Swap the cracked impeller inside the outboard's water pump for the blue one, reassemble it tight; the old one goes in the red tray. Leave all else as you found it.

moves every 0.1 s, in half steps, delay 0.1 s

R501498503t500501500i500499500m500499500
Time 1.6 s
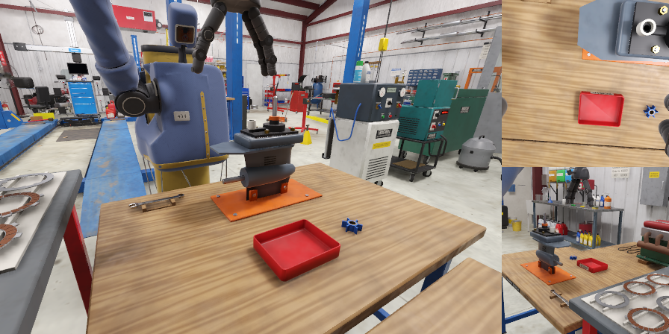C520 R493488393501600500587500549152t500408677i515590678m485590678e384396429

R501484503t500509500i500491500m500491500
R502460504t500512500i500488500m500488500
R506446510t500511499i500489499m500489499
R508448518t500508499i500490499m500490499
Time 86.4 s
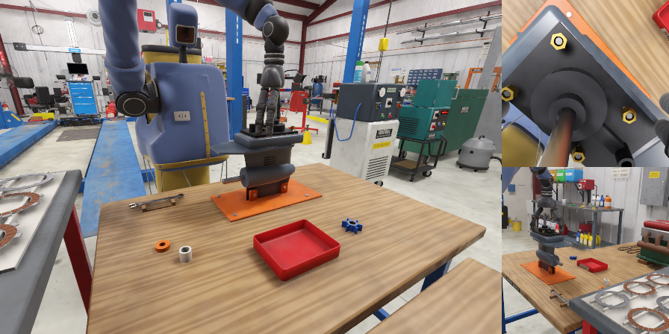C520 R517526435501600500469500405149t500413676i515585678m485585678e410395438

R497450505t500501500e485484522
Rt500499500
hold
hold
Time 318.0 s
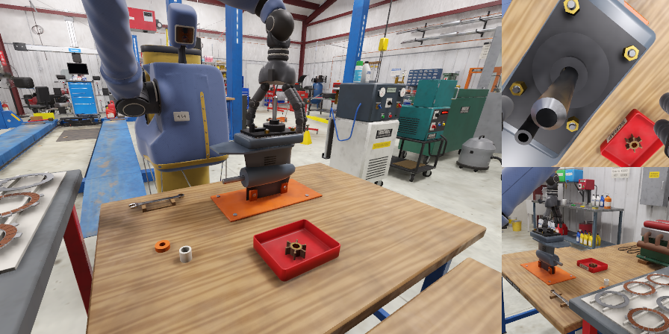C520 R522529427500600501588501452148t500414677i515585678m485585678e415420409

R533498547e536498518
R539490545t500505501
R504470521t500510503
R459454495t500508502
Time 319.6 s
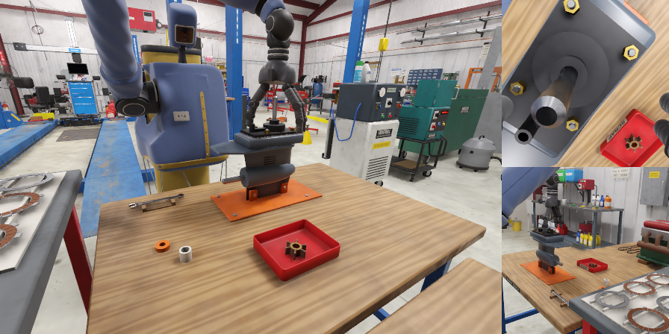C520 R522529427500600501588501452148t500414677i515585678m485585678e415420408

R525498544e528496516
R531494538
R530498528t500509503
R520494521t500509503
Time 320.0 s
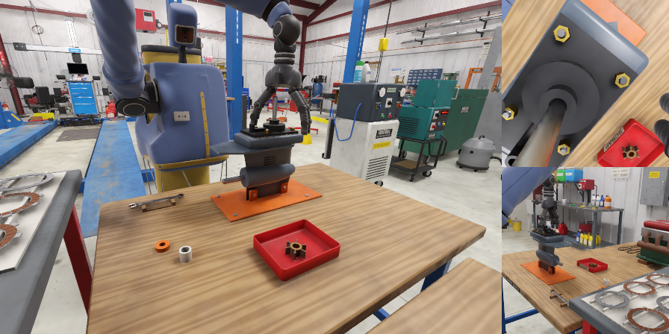C520 R526528434499600500588501453152t500409675i515585678m485585678e420419411

R509466512t500506502
R502442508
R501452507t500500501
R500480504t500498499
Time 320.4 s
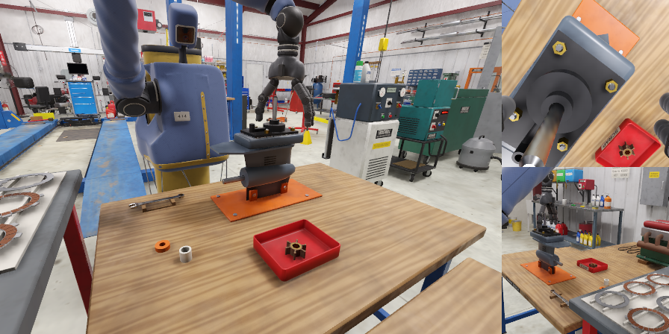C520 R528520436500600500588500452146t500416678i515585678m485585678e420416415

Rt500497499
hold
hold
hold
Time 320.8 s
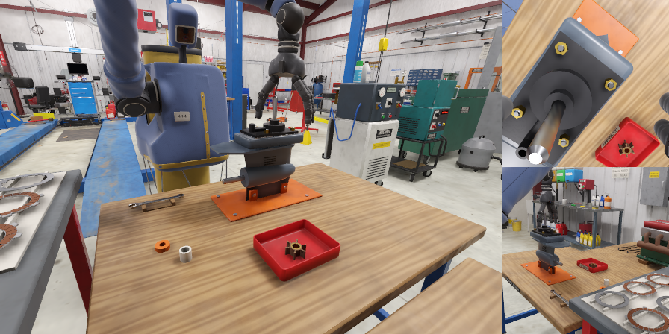C520 R528520436500600500588500452149t500414677i515585678m485585678e420416415

R502498504
hold
hold
hold
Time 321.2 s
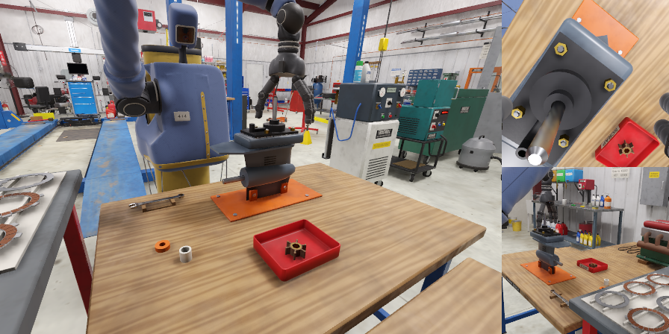C520 R528520436500600500588500452149t500414677i515585678m485585678e421416415

R501474503t500504500i500496500m500496500e495486513
R501446503t500512500i500488500m500488500e490472526
R502416505t500512500i500488500m500488500e486462536
R500406504t500509500i500489500m500489500e486456545
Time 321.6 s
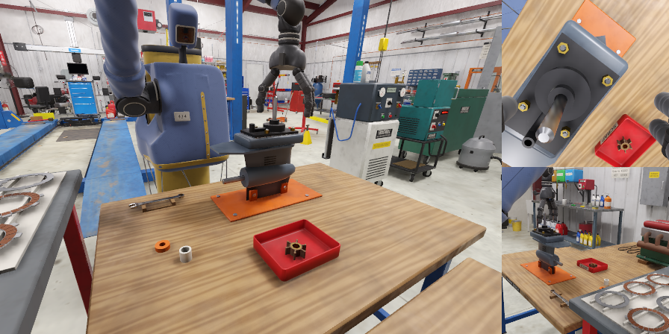C520 R528513436500600500588500452132t500422677i515577678m485576678e419413418

R499410502t500505500i500488500m500489500e483444562
R496426495500498500500t500504500i500488500m500488500e482448561
R482452478500494500500t500505500i500488500m500488500e472468533
R466476455500492500500t500507500i500488500m500488500e462488502
